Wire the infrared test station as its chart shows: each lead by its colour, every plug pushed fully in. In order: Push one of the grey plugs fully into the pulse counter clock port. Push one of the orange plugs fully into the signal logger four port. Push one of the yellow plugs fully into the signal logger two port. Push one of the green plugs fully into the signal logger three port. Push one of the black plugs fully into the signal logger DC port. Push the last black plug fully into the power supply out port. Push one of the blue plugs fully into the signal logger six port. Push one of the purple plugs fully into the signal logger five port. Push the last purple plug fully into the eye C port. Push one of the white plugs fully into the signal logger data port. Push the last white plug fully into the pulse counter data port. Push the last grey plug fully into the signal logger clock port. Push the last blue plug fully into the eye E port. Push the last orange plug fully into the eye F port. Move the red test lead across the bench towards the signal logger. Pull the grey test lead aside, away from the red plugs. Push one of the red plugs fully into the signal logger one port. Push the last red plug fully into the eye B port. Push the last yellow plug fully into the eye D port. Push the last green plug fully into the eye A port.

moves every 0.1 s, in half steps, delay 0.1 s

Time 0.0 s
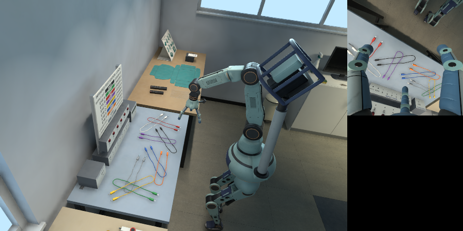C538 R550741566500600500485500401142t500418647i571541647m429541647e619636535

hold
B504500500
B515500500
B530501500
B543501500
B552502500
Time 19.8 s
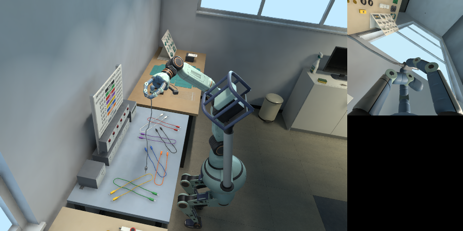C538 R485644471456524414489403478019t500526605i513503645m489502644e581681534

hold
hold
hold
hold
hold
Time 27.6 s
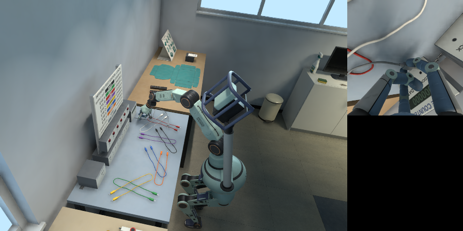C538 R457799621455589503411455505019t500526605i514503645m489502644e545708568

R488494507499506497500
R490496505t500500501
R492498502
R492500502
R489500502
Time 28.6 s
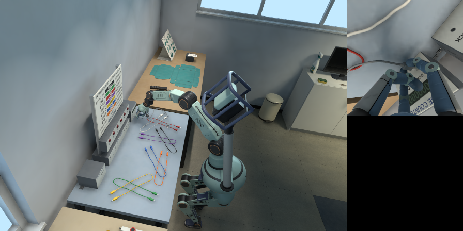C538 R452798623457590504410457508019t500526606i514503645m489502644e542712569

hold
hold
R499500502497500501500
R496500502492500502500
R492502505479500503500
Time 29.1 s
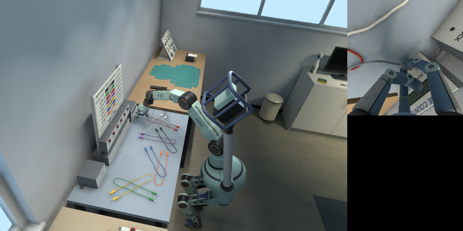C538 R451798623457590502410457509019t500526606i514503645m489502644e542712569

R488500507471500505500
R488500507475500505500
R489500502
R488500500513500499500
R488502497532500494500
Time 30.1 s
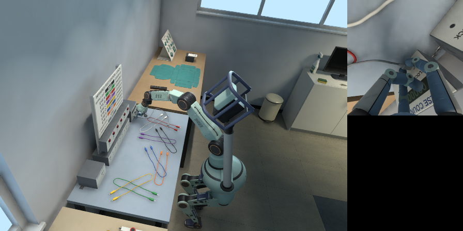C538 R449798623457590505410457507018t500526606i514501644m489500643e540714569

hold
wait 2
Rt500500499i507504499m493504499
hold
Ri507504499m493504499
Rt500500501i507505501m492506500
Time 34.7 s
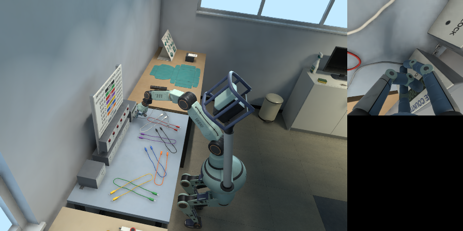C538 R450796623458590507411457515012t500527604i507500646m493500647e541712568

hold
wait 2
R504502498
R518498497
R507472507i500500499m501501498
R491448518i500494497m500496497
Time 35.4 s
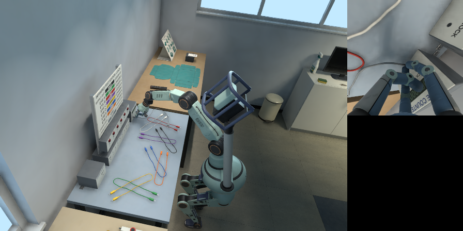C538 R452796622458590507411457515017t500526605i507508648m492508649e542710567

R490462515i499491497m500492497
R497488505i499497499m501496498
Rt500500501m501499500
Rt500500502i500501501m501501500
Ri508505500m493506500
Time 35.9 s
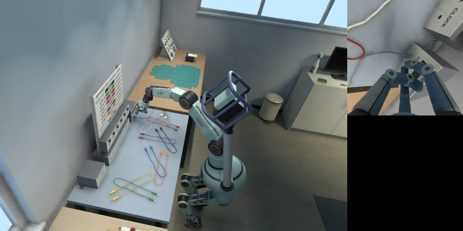C538 R451789625457590507411457515013t500527605i507503646m492503646e543710568

Rt500500502
Ri507505499m493505499
Rt500500499i508506501m492505501
Rt500500498i506504501
Rt500500498
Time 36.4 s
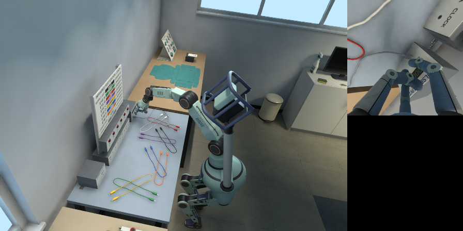C538 R451789625457590507411457515027t500527606i516510646m484510646e543710568

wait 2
Rt500500501m499500500
hold
Rt500500502
Rt500500502
hold
R503498499
R520492487498504499500
R540486471498512496500
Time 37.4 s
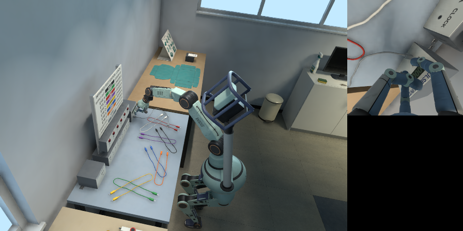C538 R451789625457590507411457515032t500527608i519511647m480511647e543710568

R555482445497524493500
R558484425494536491500
R558488414492542490500
R556490410492544490500
R555492407495544490500
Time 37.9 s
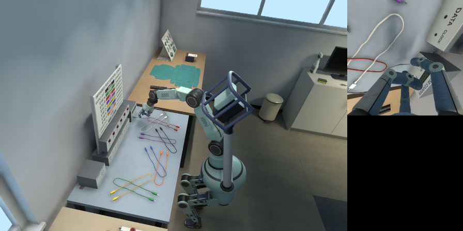C538 R465785609465593513416462540032t500527608i519511647m480511647e553696555

R551494406497544491500
R549496405497544493500
R548498403497546493500
R548500403500546493500
R547502402500546493500
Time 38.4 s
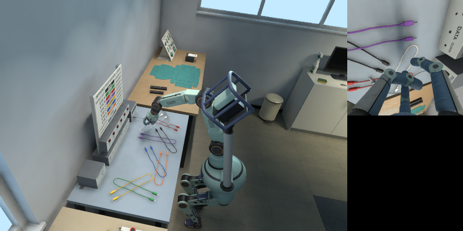C538 R479784584478595522438468572032t500527608i519511647m480511647e565686541

R544502405500546496500
R543504404502546497500
R543506404504546498500
R543510404506548499500
R542514406507548500500
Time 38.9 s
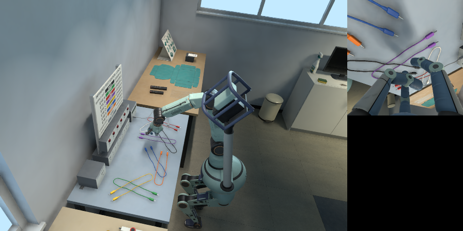C538 R492785557492595531473468591032t500527608i519511647m480511647e572683534

R541518407507548500500
R537524417507544500500
R530530431509538501500
R518530457504524500500
R510526478500512500500
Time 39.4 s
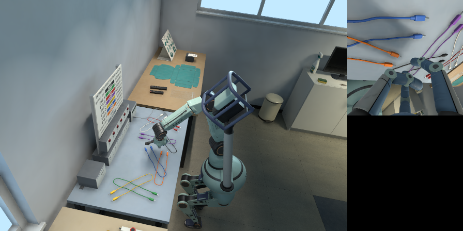C538 R503790534505592540512460591032t500527608i519511647m480511647e568685530

R505516492
R501508498
hold
hold
hold
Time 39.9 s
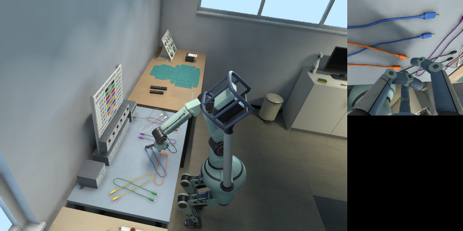C538 R504794531508592539517460590032t500527608i519511647m480511647e565686529

R500522496500502500500
R502546494
R500548496
R499536497500502500500
R500526500
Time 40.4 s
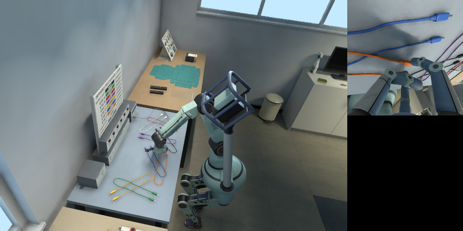C538 R504803531508591540518460590032t500527608i519511647m480511647e561688527

R500518500
R500510500
R500506500
Ri501500500
Rm500500499
Ri502499500
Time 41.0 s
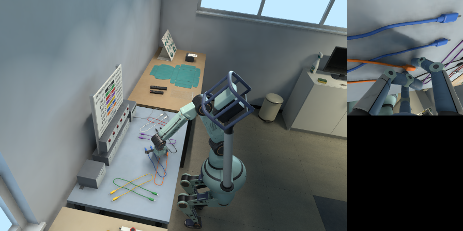C538 R504806530508591540519459590033t500527608i519512646m480512647e558689527

Rm501499499
Ri502498501
R502500501500498500500i503497502m501498501
R503496502
R502496501i503497502m500500501
Ri502499501
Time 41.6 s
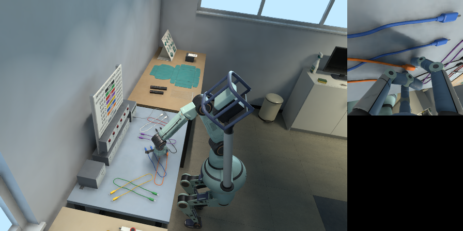C538 R504805531508591540518459590032t500527608i521510647m481510647e559689527

Ri500501500
Ri498503499
Ri499504498m507496500
Ri490496498m511494496
Ri489494496m512493495
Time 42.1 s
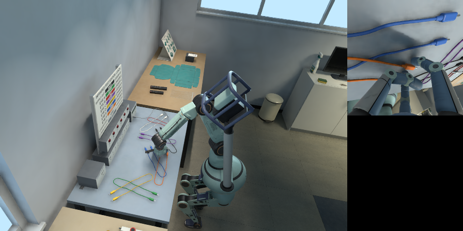C538 R504805531508591540518459590032t500527608i520512647m481510647e559689527

Rm512493494
Ri489493495m511494495
Ri488494494m512496494
Rm510498495
Rm510500496
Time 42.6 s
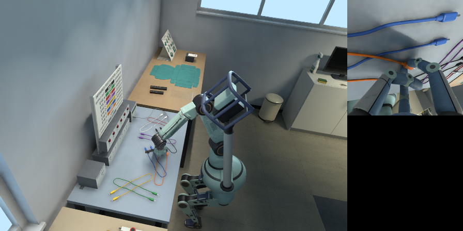C538 R504805531508591540518459590018t500527608i514506645m491501643e559689527

Rm510501496
hold
Rt500500497
hold
hold
R494472501498496499500
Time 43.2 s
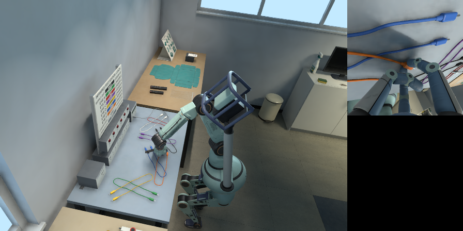C538 R504805531508591540518459590018t500527605i514505645m491501643e559689527

R486444503497486498500
R470432509491466496500
R456438512486450496500
R469464508491464496500
R489488502
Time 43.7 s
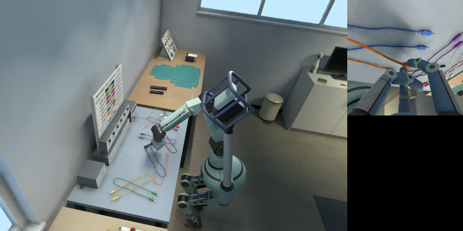C538 R497791532500594534492466594018t500527605i514505645m491501643e566685530

hold
R500500500
R496498502499496502500
R480490506496480500500
R460482510491460499500
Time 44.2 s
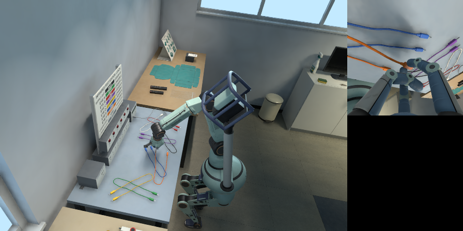C538 R496790533499595533487467594018t500527605i514505645m491501643e567685530

R445482515490446501500
R436484518492438502500
R432490521493436503500
R429496521497434505500
R428502523497434508500
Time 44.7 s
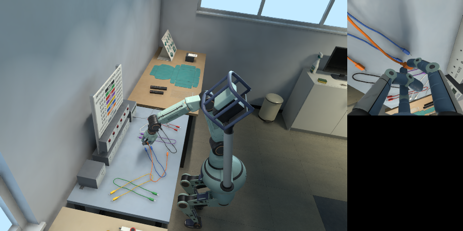C538 R479786537484596521440474576018t500527605i514505645m491501643e566686532

R426506523499436509500
R424510522502436511500
R424516522504438512500
R421522523506442513500
R421530523506446516500
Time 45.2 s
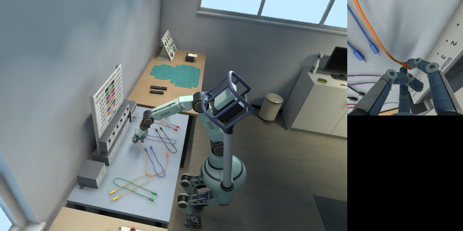C538 R460788542468595508412468534018t500527605i514505645m491501643e557690535

R426536519506456513500
R437538517505468510500
R456532510505482508500
R476520504
R488510500
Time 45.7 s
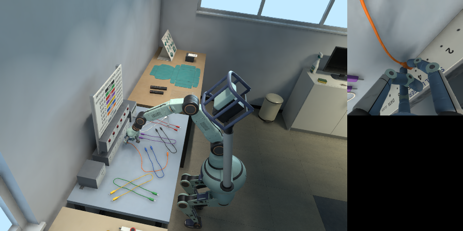C538 R441798547458591500409458499018t500527605i514505645m491501643e544699538

R494506498
hold
R500502500
hold
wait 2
R500498504t500500501
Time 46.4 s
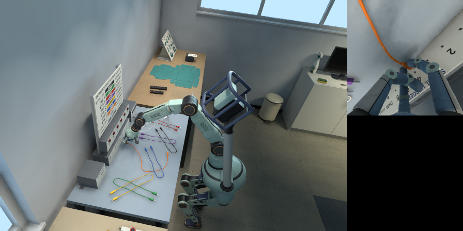C538 R440799547457590500410457499018t500527605i514505645m491501643e542701538

R499496509499498502500
R498496511t500500502
R499496509499500502500t500500502
R497498505
R495498504t500500498
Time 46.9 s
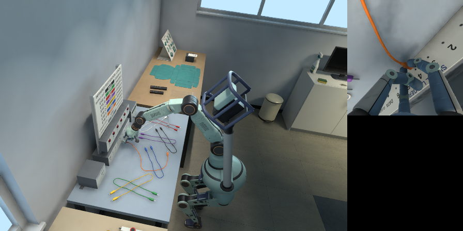C538 R439798549456590500410456499018t500527607i514505645m491501643e542701539

R492500502
R492500502
R491502503492500502500
R490502505481500504500
R490500508468500506500
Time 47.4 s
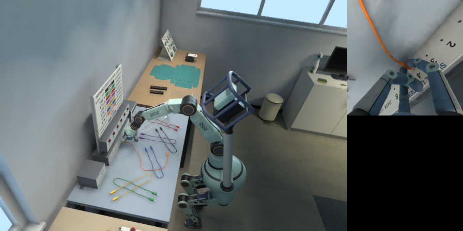C538 R437798550456590496410456501018t500527605i514505645m491500643e541702540

R491500506465500506500
R492500502497500501500
R494500494538500493500
R493498488556498491500
R490498489560498491500
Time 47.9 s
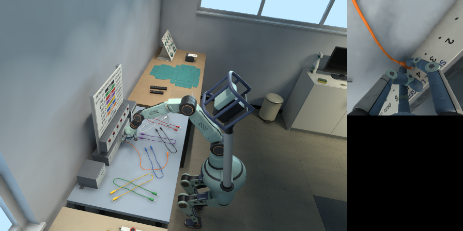C538 R436798550457590497410457500017t500527605i514503644m492499642e540703541

R491498496538500496500
R492498502491502503500
R496502509454502509500
R497502512441502510500
R494500510454500509500
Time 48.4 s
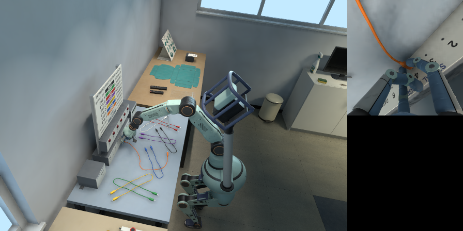C538 R436798550456590497410456501017t500527605i514503644m492498642e539703539

R492498502499498502500
R493498496531500496500
R500498493527500498500
R502498497
hold
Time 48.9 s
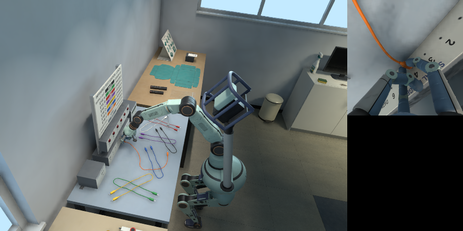C538 R435798550456590499410456499017t500527605i514503644m491498642e540703540

R500500500
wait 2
Ri506504500m492505500
Rt500500501i507504499
Rm493504499
Rt500500502i506504500m491506501
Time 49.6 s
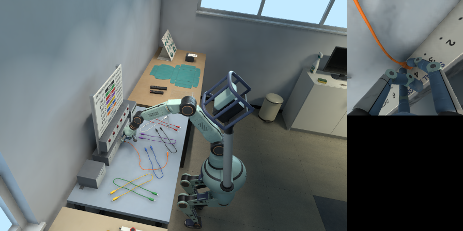C538 R435797550456590500410456499022t500527605i517505644m488502642e540703540

Rt500500502i500502502m495505503
Rt500500502i497502503m498505504
Rm502503503
Rm503502502
Ri498500500
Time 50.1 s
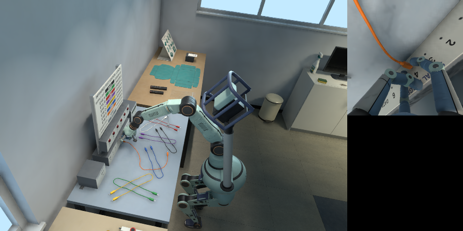C538 R435798550456590500410456499030t500527608i519509646m481509646e540703540

hold
hold
hold
R512496496500510500500
R522492492500520500500
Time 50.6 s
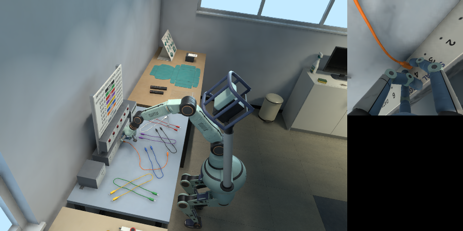C538 R435798550456590500410456499028t500527608i517510646m483510647e540703540

R525490490500524500500
R523490491501522498500
R513494494501514498500
hold
hold
